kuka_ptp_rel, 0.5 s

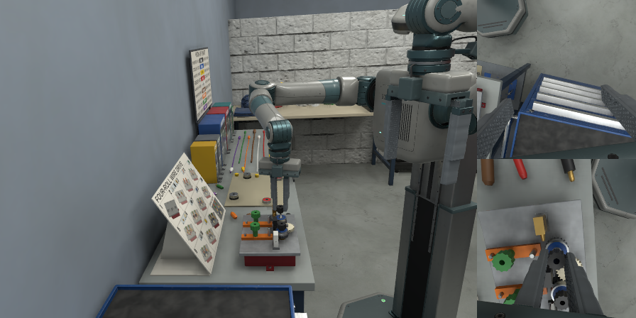R joints 93 16 -102 99 -89 79 -150, 567 1 144, 0 0 -100, -80 60 0, 24. L joints -16 128 22 96 126 -87 18, 510 492 449, 0 0 -100, 0 100 0, 128. Torso joints 819. Base. Camera 994 969 684, -27 -91 -33, -95 30 -5

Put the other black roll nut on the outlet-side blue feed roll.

R: PTP_REL {A1 -1.02, A2 -0.19, A3 -0.53, A4 -0.47, A5 -0.98, A6 -0.63, A7 -0.09}
R: GRIP(0.0)
L: PTP_REL {A1 -0.21, A2 0.05, A3 0.04, A4 -0.20, A5 0.02, A6 0.03, A7 -0.12}
